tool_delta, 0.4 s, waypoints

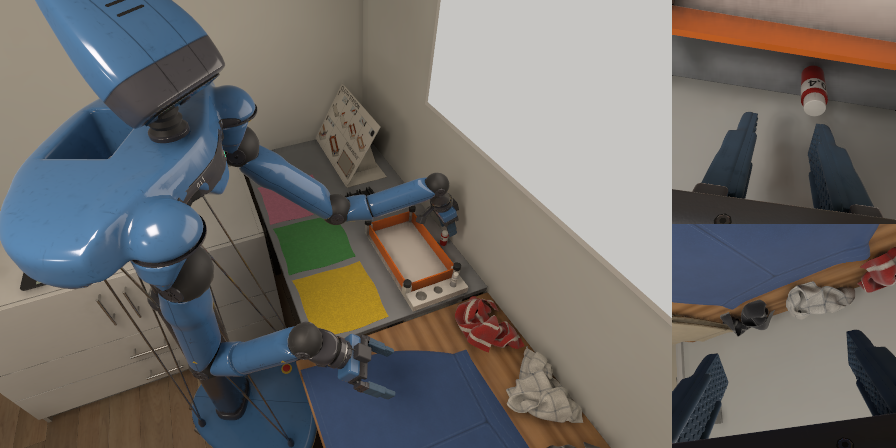R 85 928 447, 82 57 -6, 7 0 100, 94. L 350 1015 1006, 32 94 11, -32 0 95, 42. Base. Camera 1133, -3 70 71, 100 4 0

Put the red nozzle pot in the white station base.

R500500500500500500500 L500528530499500497500 B500500500
